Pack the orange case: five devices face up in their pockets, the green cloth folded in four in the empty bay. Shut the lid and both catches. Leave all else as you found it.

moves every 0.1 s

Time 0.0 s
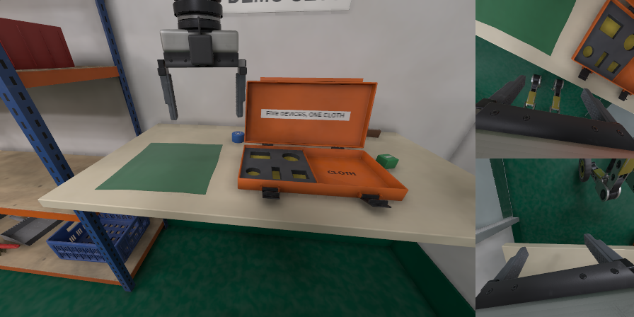C529 R626552289500600500401500485110e619504218 L486524333500600500599500515110e445483275 E492530

L500500500500500500496
L497502498500496500500
L492505495500491500494
L486506493500486500500
L484508491500483500494
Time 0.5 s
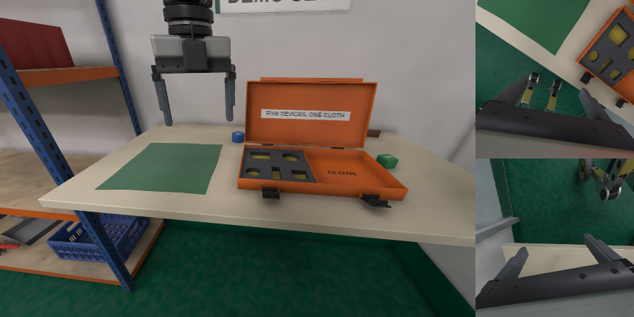C529 R626552289500600500401500485110e619504218 L483526331500600500596500527100e441481273 E492530

L483509490500482500500
L483509490500482500495
L483509491500482500500e480497492
L483509491500481500494e479499494
L483509490500481500500e477502495
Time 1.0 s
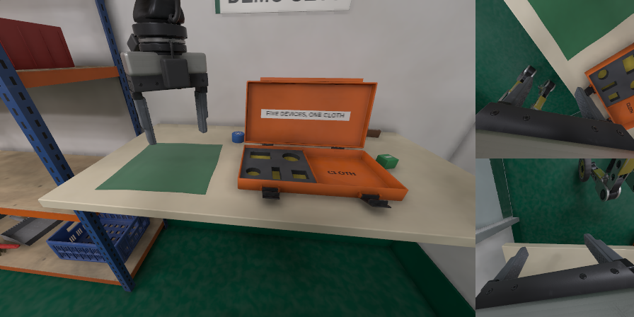C529 R626552289500600500401500485110e619504218 L473531326500600500581500558083e431478267 E492530

L483508490500482500494e477503495
L483509490500482500500e480502493
L483509491500482500495e480503494
L483509490500481500500e480503493
L483509490499481500494e482502492
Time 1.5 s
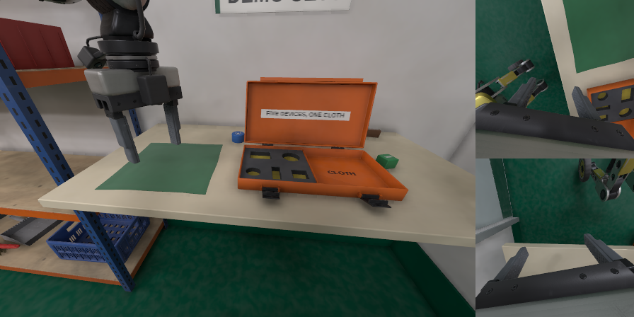C529 R626552289500600500401500485110e619504218 L464536320500600501556499583072e419480264 E492530

L483509490499482500500e483503492
L483509491500482500494e480506493
L483509491500482500500e480507493
L483509490500482500494e482506492
L483509490500481500500e481508493
